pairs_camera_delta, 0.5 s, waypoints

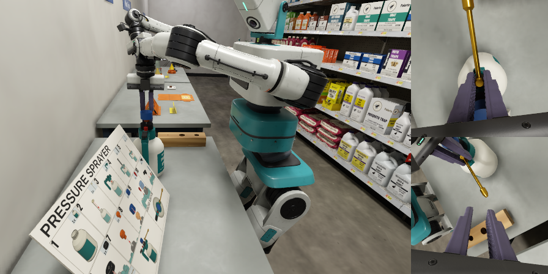R -256 -264 1020, 22 97 1, -76 17 62, 23. L -225 -73 911, -7 90 44, 99 0 16, 14. Base. Camera 536, 6 -91 -41

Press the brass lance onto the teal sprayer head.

R: position x=-2 y=+1 z=+1 rotation rx=+0.0 ry=+0.1 rz=-0.1 | L: position x=+1 y=-6 z=-3 rotation rx=-0.4 ry=+0.2 rz=-0.2 grip=-14
